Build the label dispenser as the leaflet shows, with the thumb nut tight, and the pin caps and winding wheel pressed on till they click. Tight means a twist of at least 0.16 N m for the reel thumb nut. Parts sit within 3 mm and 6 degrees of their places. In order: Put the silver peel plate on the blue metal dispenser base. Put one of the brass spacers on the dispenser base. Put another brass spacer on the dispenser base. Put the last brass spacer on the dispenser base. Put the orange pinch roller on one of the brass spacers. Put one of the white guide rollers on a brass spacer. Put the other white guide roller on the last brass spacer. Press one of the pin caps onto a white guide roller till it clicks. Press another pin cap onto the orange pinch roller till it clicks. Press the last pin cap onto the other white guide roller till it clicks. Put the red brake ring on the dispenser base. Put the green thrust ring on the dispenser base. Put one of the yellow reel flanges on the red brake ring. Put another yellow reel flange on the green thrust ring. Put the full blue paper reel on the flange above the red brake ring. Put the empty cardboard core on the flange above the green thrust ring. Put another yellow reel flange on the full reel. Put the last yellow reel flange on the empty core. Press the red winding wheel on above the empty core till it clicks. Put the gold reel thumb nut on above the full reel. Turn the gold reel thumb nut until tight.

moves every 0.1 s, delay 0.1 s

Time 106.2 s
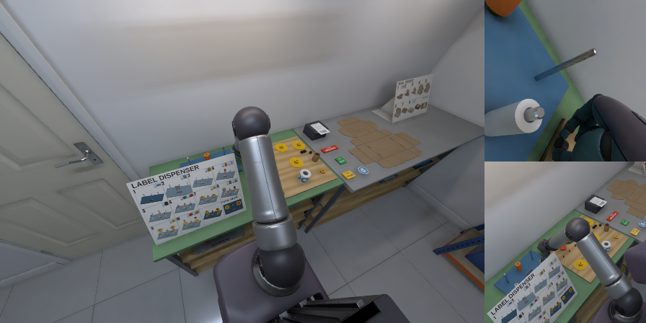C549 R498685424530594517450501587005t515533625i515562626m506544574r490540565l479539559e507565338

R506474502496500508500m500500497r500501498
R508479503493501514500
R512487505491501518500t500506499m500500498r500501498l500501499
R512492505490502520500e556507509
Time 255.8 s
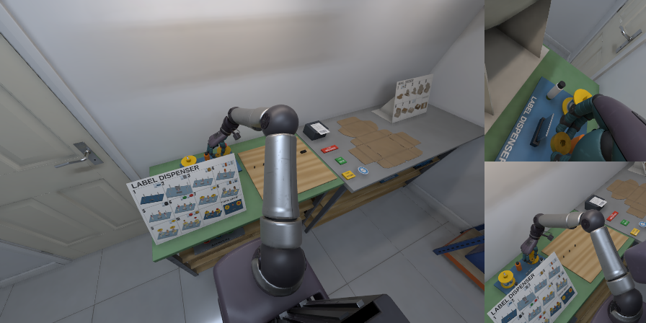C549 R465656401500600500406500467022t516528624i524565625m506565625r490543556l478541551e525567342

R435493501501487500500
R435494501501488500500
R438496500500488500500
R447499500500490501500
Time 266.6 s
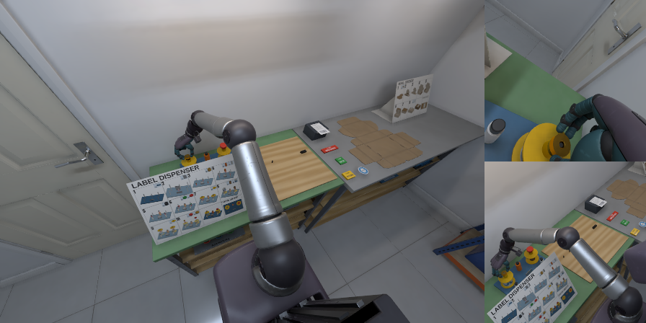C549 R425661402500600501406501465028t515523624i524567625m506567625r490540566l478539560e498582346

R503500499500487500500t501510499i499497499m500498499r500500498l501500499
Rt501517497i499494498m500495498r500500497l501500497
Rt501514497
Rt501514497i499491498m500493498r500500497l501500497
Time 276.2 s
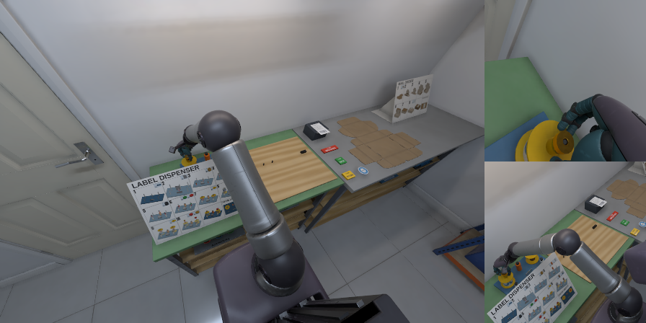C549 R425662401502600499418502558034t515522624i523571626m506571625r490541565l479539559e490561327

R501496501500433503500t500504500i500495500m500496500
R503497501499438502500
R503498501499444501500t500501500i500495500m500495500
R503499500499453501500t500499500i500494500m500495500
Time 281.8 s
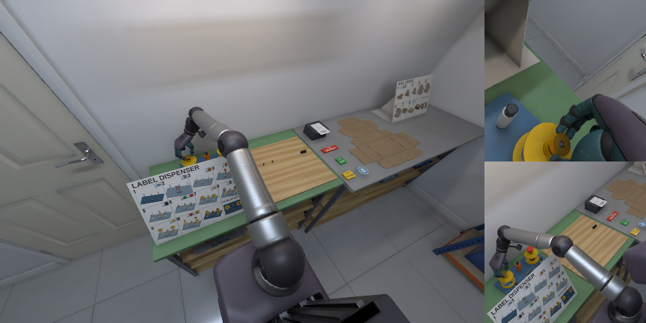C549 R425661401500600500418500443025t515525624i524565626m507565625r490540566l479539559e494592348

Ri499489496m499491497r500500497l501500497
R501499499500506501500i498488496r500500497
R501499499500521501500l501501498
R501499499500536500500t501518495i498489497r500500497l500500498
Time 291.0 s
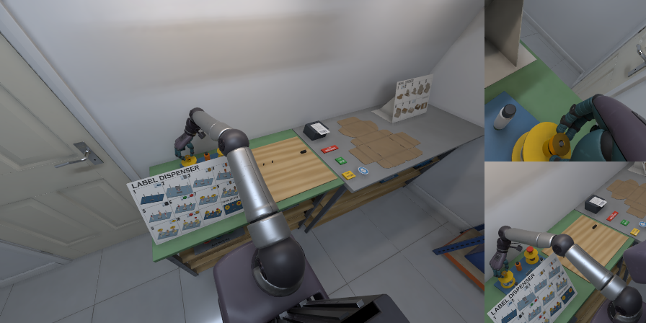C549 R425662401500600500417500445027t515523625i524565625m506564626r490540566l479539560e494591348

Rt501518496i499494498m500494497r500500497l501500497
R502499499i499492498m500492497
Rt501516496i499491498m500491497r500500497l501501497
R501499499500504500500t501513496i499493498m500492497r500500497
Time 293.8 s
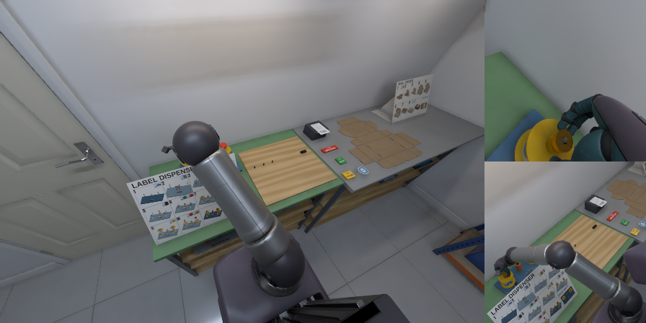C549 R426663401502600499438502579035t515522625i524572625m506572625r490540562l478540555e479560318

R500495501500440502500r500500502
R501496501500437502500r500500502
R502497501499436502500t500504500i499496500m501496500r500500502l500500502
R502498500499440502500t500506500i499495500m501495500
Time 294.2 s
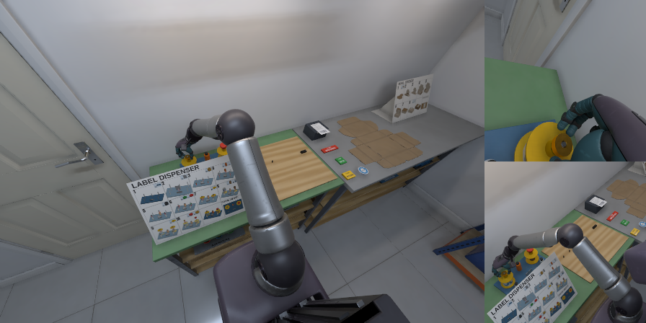C549 R425662401502600500402502520034t515522625i524572625m506571625r490540564l479539558e498567337

R503499500499446501500i500495500m500495500
R502500499499453501500t500499500i500495500m500495500
R502500499499469500500t500502500i500499500m500499500
Rt500510498i499497499m500497499r500500499l501501499
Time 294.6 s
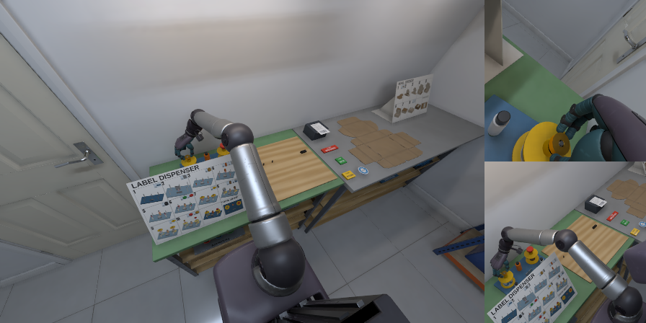C549 R425661402500600501411500455026t515525625i524566626m506566625r490540566l478539560e496586347

Rt501518495i499494498m499494497r500500497l501500497
R502500498t501521494i499490497m499491496l501500497
Rt502519494r500500497l501500497
Rt502524492i498487496m500488495r500500497l501500497
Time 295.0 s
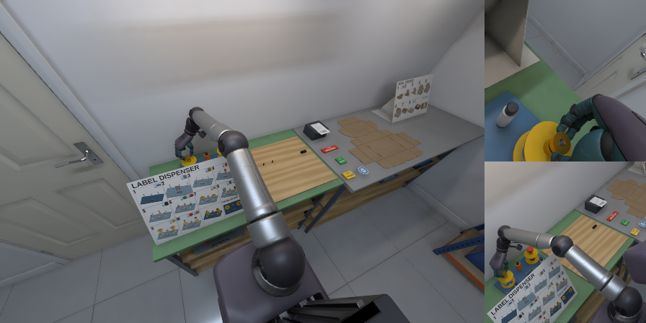C549 R425661402500600500418500443022t515528624i524566625m506565625r490540563l479539557e494593348

Rt503529489i498485495m500486494
R502499497t503530489i498484495r500500497l500500498
Rm500486494l500500498
R501499498500503501500t504530488r500501497l500501498
R501499498500518500500e510474494
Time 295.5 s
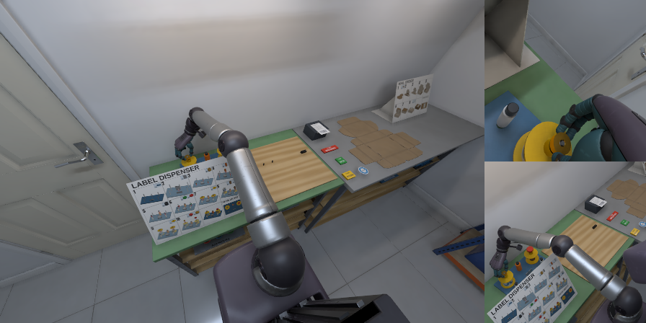C549 R425661401500600500417500444021t514528624i524564625m506564625r490540559l479539553e494592348

R501499498500534500500
R502499498500546500500r500501498l500501499
R502499498500551501500
R502499498500553501500
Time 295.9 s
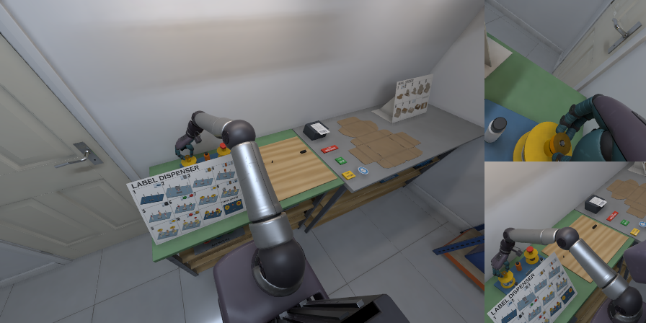C549 R425662401501600500402501480021t513528624i524564625m507564625r490541557l479541552e499580345

R502499498500550500500t507531488r499502499l500501499
R502499499501535500500
R502499499501519500500t513530488m499484493
hold
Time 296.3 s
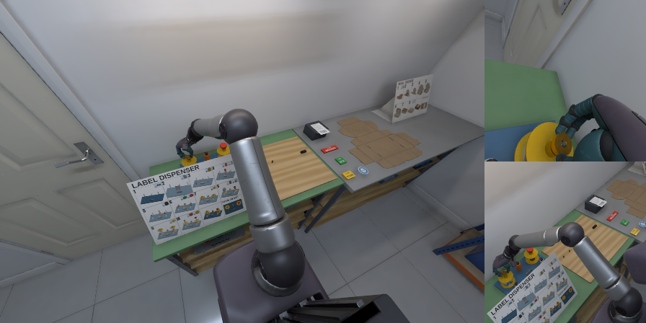C549 R425662401500600500405500531020t508529623i524563625m507566625r490543556l478542551e499566336

Rt516530488m498483493
hold
R501499499500503500500
R501499499500515500500t516530488
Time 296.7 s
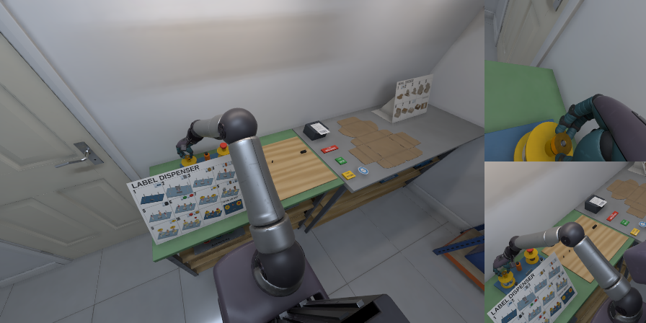C549 R426662401500600500406500534020t509529623i525564625m506565625r490543556l478542551e498564335

R501499499500527500500
R501499499500524500500
R501499499500514500500t517530488i496485495
hold
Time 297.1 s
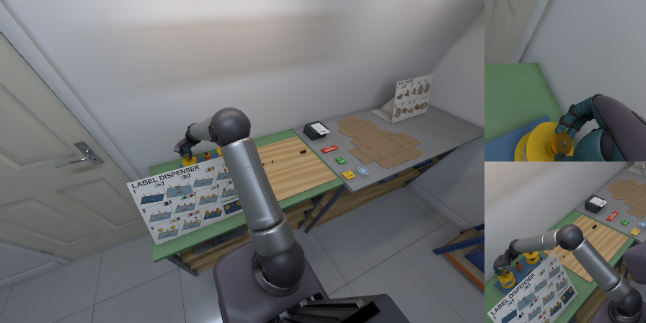C549 R425662401500600499417500555020t514529624i525563625m506565625r490543556l478542551e494561330

hold
Rt497522491m500483492
Rt492510495i499491496m500488494
Rt492497502i500497498m501494497r500499502l500499501
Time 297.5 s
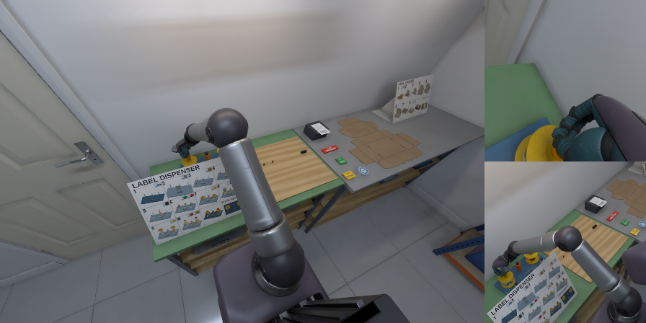C549 R425662401500600499418500557000t529553615i522559624m505562624r490543556l478542551e493561328

Rt491481508i501506501m501503500r500499503l501498505
Rt490471509i501512502m501509501r500498508l500499505
Rt489468509i501512502m501510501r500499505l501499507
Rt487465508
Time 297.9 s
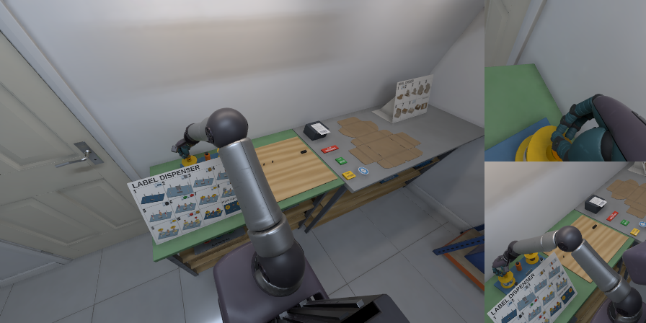C549 R425661401499600500418500558008t528544619i524567625m506568625r490541561l478540555e493560328

Rt485469504m500503500r500500502l501499503
Rt491490501
R500497499501500500500t498499499i500504499m500503500r500500502
R501487499t502505500i500504500m500504501r500500502
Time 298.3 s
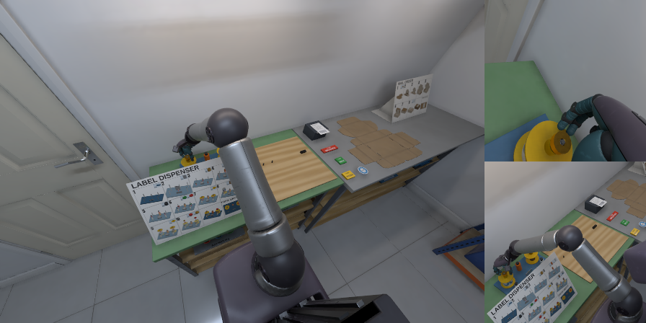C549 R425662401500600499418500558045t512512625i524572626m506573625r490541564l479539559e492561328

R501476499m500503500e497491489
R501462499r500499501
R501453499
R502448500
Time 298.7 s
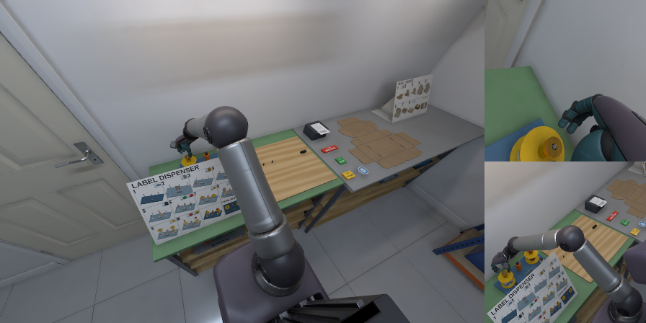C549 R425653401500600500418500558045t515517625i524576626m506576625r490540566l479539560e492558325

R502450499
R501457499
R501467499
R501480500
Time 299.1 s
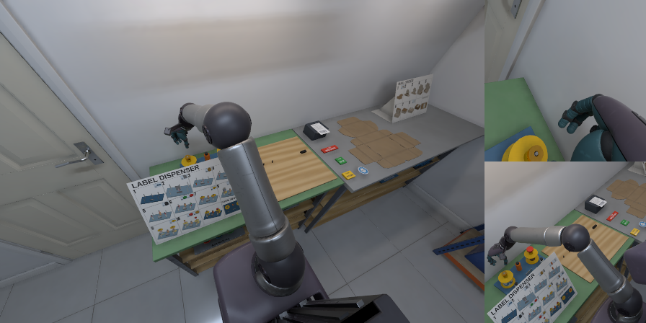C549 R425637401500600500418500558044t515517625i524576626m506576625r490540566l479539559e493552319

hold
hold
hold
hold
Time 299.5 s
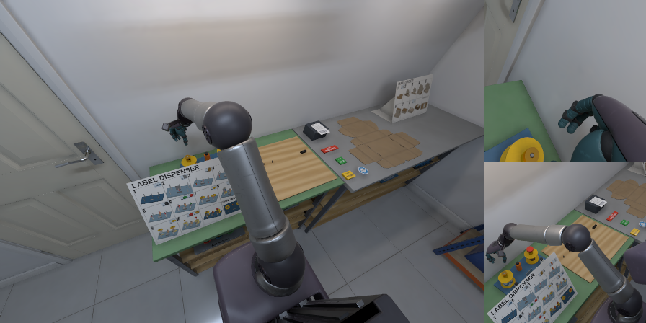C549 R425633402500600500418500558044t515517625i524576626m506576625r490540566l479539559e494551318

hold
hold
hold
R502499499
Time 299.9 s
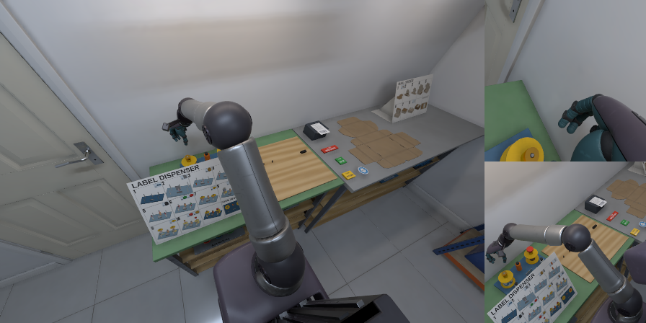C549 R425633401500600500418500558044t515517625i524576626m506576625r490540566l479539559e494551318

hold
hold
hold
hold
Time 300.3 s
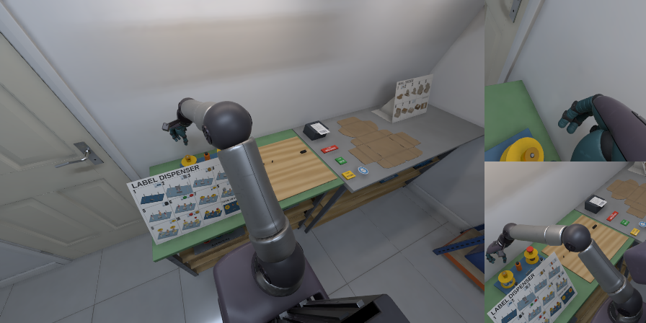C549 R425633401500600500418500558044t515517625i524576626m506576625r490540566l479539559e494551318

done
